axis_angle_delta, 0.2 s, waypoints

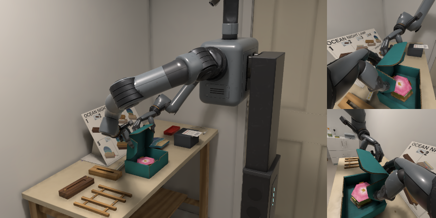R 494 -18 154, -24 47 -85, 67 71 21, 57, tips 16 9 123, 27 83 124, 6 83 124, -13 40 67. L 493 108 162, -22 -49 -84, -69 69 -22, 56, tips 17 -10 123, 27 -83 125, 6 -83 125, -13 -40 67. Base. Camera -368 1287 762, 47 -83 -29, -87 -49 -2

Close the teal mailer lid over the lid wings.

right position: -2.3 0.0 -1.1; rotation: 0.68 -0.60 0.41 6.1; gripper: 5.6; thumb: 0.0 0.2 0.0; index: 0.0 -0.1 0.0; middle: 0.0 0.0 0.0; ring: 0.0 0.0 0.0
left position: -2.2 -0.1 -1.1; rotation: -0.64 -0.67 -0.38 6.5; gripper: 5.5; thumb: 0.0 -0.1 0.0; index: 0.0 0.0 0.0; middle: 0.0 0.0 0.0; ring: 0.0 0.0 0.0
base: 0.0 0.0 0.0
